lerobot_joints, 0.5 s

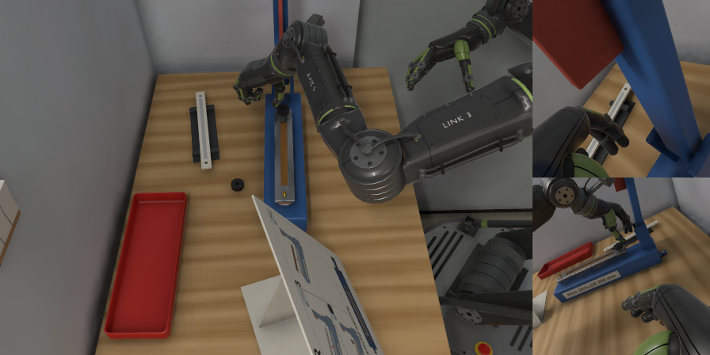R joints 2 15 -33 135 43 -68 54, 277 77 132, -35 81 -47, 94 34 -10, 96, tips 15 -12 123, 21 106 124, 4 106 125, -13 107 122, -28 104 102. L joints 57 52 -59 96 42 -72 54, 573 303 94, 0 -1 -100, -97 -23 0, 46, tips 21 -21 124, 24 -82 126, 6 -81 125, -10 -40 66, -22 -39 60. Torso joints 432. Base. Camera 25 915 839, 42 -47 -78, -78 -63 -5
{"right_j1.pos": 1.6, "right_j2.pos": 14.9, "right_j3.pos": -33.3, "right_j4.pos": 135.2, "right_j5.pos": 43.0, "right_j6.pos": -68.1, "right_j7.pos": 53.7, "right_grip.pos": 100, "right_thumb_x.pos": 15.0, "right_thumb_y.pos": -12.0, "right_thumb_z.pos": 123.1, "right_index_x.pos": 21.1, "right_index_y.pos": 105.7, "right_index_z.pos": 124.2, "right_middle_x.pos": 4.0, "right_middle_y.pos": 106.3, "right_middle_z.pos": 125.3, "right_ring_x.pos": -12.5, "right_ring_y.pos": 106.7, "right_ring_z.pos": 121.6, "right_little_x.pos": -28.1, "right_little_y.pos": 104.4, "right_little_z.pos": 102.2, "left_j1.pos": 57.1, "left_j2.pos": 51.7, "left_j3.pos": -58.6, "left_j4.pos": 95.6, "left_j5.pos": 41.9, "left_j6.pos": -72.3, "left_j7.pos": 53.8, "left_grip.pos": 47, "left_thumb_x.pos": 21.4, "left_thumb_y.pos": -21.0, "left_thumb_z.pos": 124.0, "left_index_x.pos": 24.1, "left_index_y.pos": -81.6, "left_index_z.pos": 125.7, "left_middle_x.pos": 6.3, "left_middle_y.pos": -81.4, "left_middle_z.pos": 125.3, "left_ring_x.pos": -9.6, "left_ring_y.pos": -40.4, "left_ring_z.pos": 65.6, "left_little_x.pos": -21.6, "left_little_y.pos": -38.8, "left_little_z.pos": 59.8, "t1.pos": 432.4, "forward.pos": 0.0, "left.pos": 0.0, "turn_left.pos": 0.0}

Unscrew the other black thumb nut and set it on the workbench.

{"right_j1.pos": 1.4, "right_j2.pos": 15.0, "right_j3.pos": -33.2, "right_j4.pos": 135.4, "right_j5.pos": 43.0, "right_j6.pos": -68.0, "right_j7.pos": 53.7, "right_grip.pos": 100, "right_thumb_x.pos": 14.9, "right_thumb_y.pos": -12.0, "right_thumb_z.pos": 123.1, "right_index_x.pos": 21.1, "right_index_y.pos": 105.6, "right_index_z.pos": 124.3, "right_middle_x.pos": 3.9, "right_middle_y.pos": 106.3, "right_middle_z.pos": 125.3, "right_ring_x.pos": -12.6, "right_ring_y.pos": 106.7, "right_ring_z.pos": 121.6, "right_little_x.pos": -28.2, "right_little_y.pos": 104.3, "right_little_z.pos": 102.2, "left_j1.pos": 55.0, "left_j2.pos": 56.3, "left_j3.pos": -58.0, "left_j4.pos": 100.3, "left_j5.pos": 45.3, "left_j6.pos": -68.5, "left_j7.pos": 48.4, "left_grip.pos": 55, "left_thumb_x.pos": 12.5, "left_thumb_y.pos": -12.9, "left_thumb_z.pos": 124.2, "left_index_x.pos": 24.0, "left_index_y.pos": -82.0, "left_index_z.pos": 125.5, "left_middle_x.pos": 6.5, "left_middle_y.pos": -80.8, "left_middle_z.pos": 125.2, "left_ring_x.pos": -9.6, "left_ring_y.pos": -40.1, "left_ring_z.pos": 65.1, "left_little_x.pos": -21.4, "left_little_y.pos": -38.7, "left_little_z.pos": 59.8, "t1.pos": 432.4, "forward.pos": 0.0, "left.pos": 0.2, "turn_left.pos": 0.0}
